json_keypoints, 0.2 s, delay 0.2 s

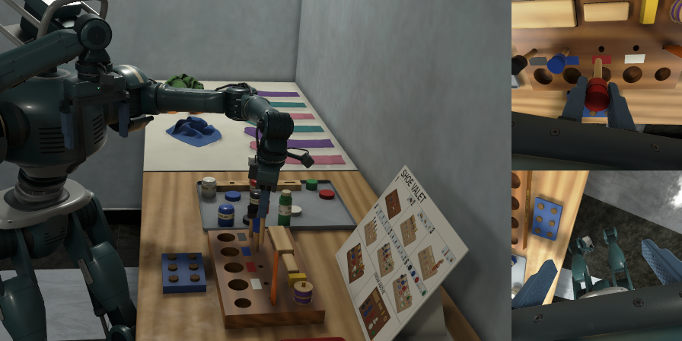R 397 -117 399, 0 0 -100, -10 -100 0, 110. L 558 219 188, -8 -5 -100, 60 -80 -1, 25. Base. Camera 1449 -822 859, -61 69 -39, 73 68 5
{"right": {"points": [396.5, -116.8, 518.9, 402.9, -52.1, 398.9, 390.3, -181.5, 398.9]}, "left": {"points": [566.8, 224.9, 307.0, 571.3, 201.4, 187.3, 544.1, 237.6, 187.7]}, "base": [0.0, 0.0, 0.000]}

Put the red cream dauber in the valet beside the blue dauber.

{"right": {"points": [396.5, -116.7, 518.8, 402.9, -52.1, 398.8, 390.3, -181.5, 398.8]}, "left": {"points": [571.9, 224.3, 252.9, 569.0, 209.7, 133.4, 556.8, 225.8, 133.4]}, "base": [0.2, -0.2, 0.000]}
